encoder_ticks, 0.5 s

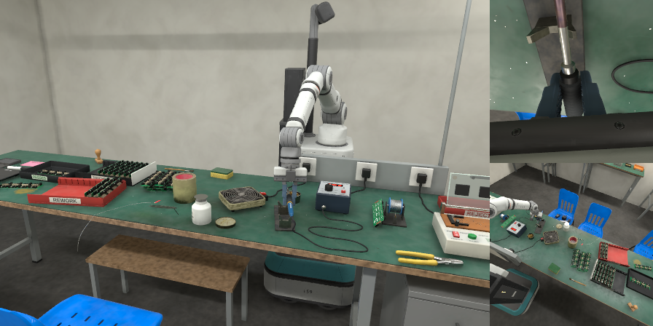R joints 101 56 69 6 43 -26, -66 -711 78, 3 -22 -98, 98 18 -1, 19. Torso joints 466. Base. Camera 65 -1839 569, -24 92 -30, 97 25 0
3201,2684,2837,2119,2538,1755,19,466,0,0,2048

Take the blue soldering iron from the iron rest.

3092,2608,2920,2070,2521,1965,0,466,0,0,2048
